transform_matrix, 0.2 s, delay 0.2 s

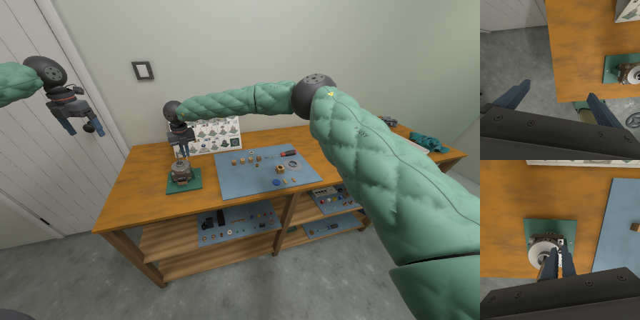R 744 319 999, 0 0 -100, 55 -83 0, 8. L 656 652 1148, 0 0 -100, 0 -100 0, 110. Camera 149 16 1461, 78 5 -63, 7 -100 1
right matrix: 0.833 0.553 -0.001 0.744 0.553 -0.833 0.002 0.319 0.000 -0.003 -1.000 0.999; gripper: 0.008
left matrix: 1.000 0.000 -0.001 0.656 0.000 -1.000 -0.001 0.652 -0.001 0.001 -1.000 1.148; gripper: 0.110

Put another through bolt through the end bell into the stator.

right matrix: 0.833 0.553 -0.001 0.745 0.553 -0.833 0.002 0.319 0.001 -0.002 -1.000 0.992; gripper: 0.007
left matrix: 1.000 0.000 -0.002 0.657 0.000 -1.000 0.000 0.652 -0.002 0.000 -1.000 1.148
